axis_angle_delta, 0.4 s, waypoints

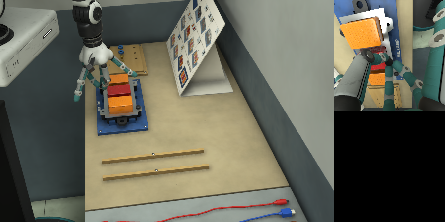R 265 246 106, 6 4 -100, -74 67 -2, 13, tips 0 -16 146, 106 -35 135, 8 12 146, -9 11 146, -104 -34 137. Base. Camera 802 -985 901, -21 80 -57, 97 23 -3

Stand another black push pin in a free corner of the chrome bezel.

position: 0.9 -2.6 -0.5; rotation: 0.00 0.33 -0.94 1.6; gripper: 1.2; thumb: 0.0 0.1 0.0; index: 0.0 0.0 0.0; middle: -0.1 -0.1 0.0; ring: 0.1 0.0 0.0; little: -0.4 -0.1 -0.4
base: 0.0 0.0 0.0
